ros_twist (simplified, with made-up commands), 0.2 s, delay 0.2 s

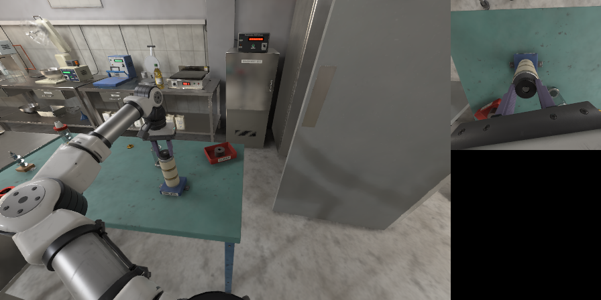R 795 151 207, 0 0 -100, 6 100 0, 39. Base. Camera 256 -13 599, 79 -12 -60, -14 -99 0

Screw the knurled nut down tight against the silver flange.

twist: {linear: {x: 0.000, y: 0.000, z: 0.000}, angular: {x: 0.00, y: 0.00, z: 0.00}}
gripper: {position: 0.051}
cmd_vel: {linear: {x: 0.000, y: 0.000}, angular: {z: 0.00}}
